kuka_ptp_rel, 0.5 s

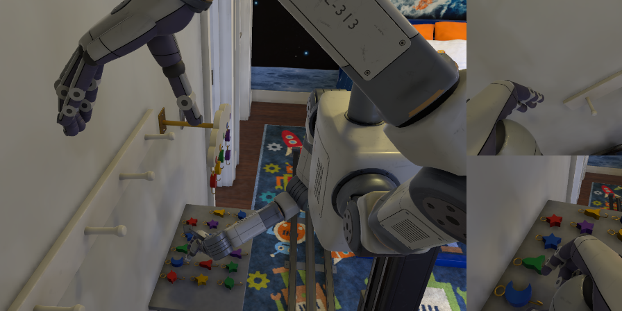R joints 0 16 -31 83 143 79 -31, 473 -284 64, 57 -7 -82, -12 -99 0, 29, tips 15 16 124, 16 77 126, 6 44 74, -10 40 66, -21 39 60. L joints 0 136 43 73 125 -96 15, 413 368 921, 0 0 -100, -100 0 0, 96, tips 15 12 123, 21 -106 124, 4 -106 125, -13 -107 122, -28 -104 102. Torso joints 941. Base. Camera 310 763 1120, 1 -85 -53, -100 -1 0

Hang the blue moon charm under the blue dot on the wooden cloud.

R: PTP_REL {A1 2.96, A2 -1.52, A3 0.40, A4 -5.02, A5 2.16, A6 -0.91, A7 -2.49}
R: GRIP(28.5)
L: PTP_REL {A1 -0.06, A2 0.02, A3 0.00, A4 -0.04, A5 0.00, A6 0.02, A7 -0.02}
